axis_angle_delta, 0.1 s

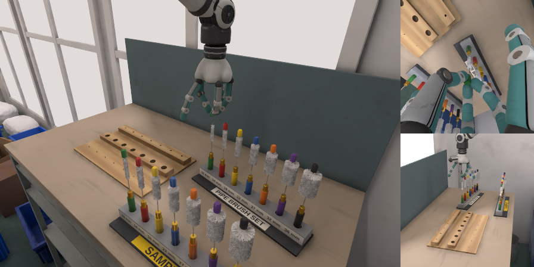R 695 48 251, 0 0 -100, 24 -97 0, 9, tips 0 -11 146, 89 -29 145, 8 10 147, -7 11 146, -89 -29 145. Base. Camera 288 -454 517, 52 71 -47, 81 -58 2

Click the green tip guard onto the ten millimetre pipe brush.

position: 0.1 0.0 -0.2; rotation: -0.48 -0.84 -0.27 0.1; gripper: 0.0; thumb: 0.0 0.7 -0.4; index: 0.0 0.0 0.0; middle: -0.5 -0.6 -0.4; ring: 0.3 -0.4 -0.3; little: 0.0 0.0 0.0
base: 0.0 0.0 0.0
